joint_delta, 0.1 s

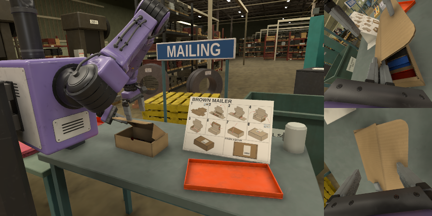R joints 134 10 48 109 -45 -58 -3, 450 -22 191, 16 1 -99, -98 -6 -17, 94. L joints 78 64 70 119 8 -7 7, 468 70 130, 38 -85 -36, -65 3 -76, 7. Torso joints 833. Base. Camera -247 -693 476, 78 57 -27, 58 -81 -4

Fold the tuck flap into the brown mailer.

R470484482492456533511500 L506501497502502498505493 B500500500
